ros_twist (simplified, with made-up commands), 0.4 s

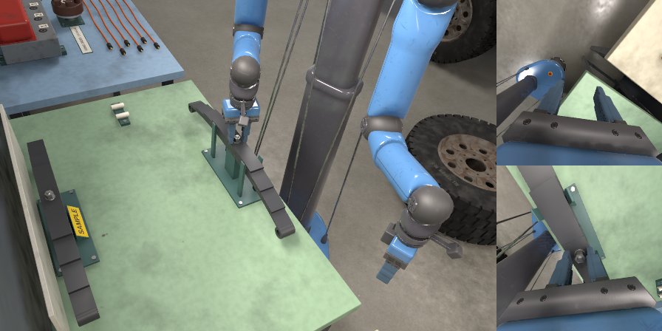R 240 -110 997, 0 0 -100, 76 -64 0, 30. L 350 411 992, 0 1 -100, 100 0 0, 58. Base. Camera 977 365 1775, -61 -35 -71, -59 80 10

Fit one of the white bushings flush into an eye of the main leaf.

right_twist: {linear: {x: 0.027, y: -0.093, z: 0.057}, angular: {x: 0.00, y: 0.02, z: 0.32}}
right_gripper: {position: 0.030}
left_twist: {linear: {x: 0.000, y: 0.000, z: 0.000}, angular: {x: 0.00, y: 0.00, z: 0.00}}
left_gripper: {position: 0.058}
cmd_vel: {linear: {x: 0.000, y: 0.000}, angular: {z: 0.000}}
